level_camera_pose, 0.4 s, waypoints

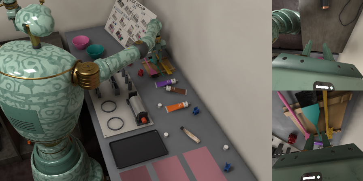R 134 1108 1377, 13 91 -38, 95 0 33, 25. L -667 897 1424, 0 100 0, -20 0 98, 36. Base. Camera 1160, 0 70 71, 100 0 0
R533777594513591462595500533025 L333724606500600500480500598036 B500500500

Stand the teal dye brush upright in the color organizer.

R534786594514591462594499533025
